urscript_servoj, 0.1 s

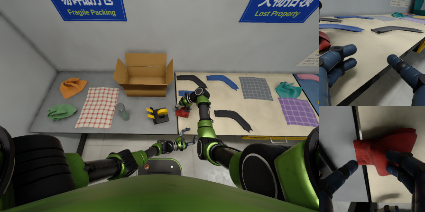R joints 6 11 75 45 -91 84, 532 -174 867, 0 9 -100, -2 -100 -10, 42, tips 0 -30 146, 12 29 147, -12 29 147. L joints -55 6 39 134 -50 -56, 350 -233 846, 67 -74 -9, -74 -67 0, 46, tips 0 32 145, 12 -31 147, -12 -31 146. Torso joints 760. Base. Head 0 62. Camera 97 -1 1747, 47 0 -88, 0 -100 0
servoj([0.0995, 0.1999, 1.3099, 0.7899, -1.5831, 1.4693]) # right
rq_move(170) # right
set_thumb([0.000, -0.030, 0.146]) # right
set_index([0.012, 0.029, 0.147]) # right
set_middle([-0.012, 0.029, 0.147]) # right
servoj([-0.9515, 0.1129, 0.6757, 2.3447, -0.8775, -0.9858]) # left
rq_move(162) # left
set_thumb([0.000, 0.032, 0.145]) # left
set_index([0.012, -0.031, 0.147]) # left
set_middle([-0.012, -0.031, 0.146]) # left
set_torso([0.760])
set_base([0.000, 0.000, 0.0000])
set_head([0.0001, 1.0835])

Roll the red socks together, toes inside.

servoj([0.1814, 0.2070, 1.3016, 0.8566, -1.6284, 1.4412]) # right
rq_move(161) # left
set_head([0.0028, 1.0831])
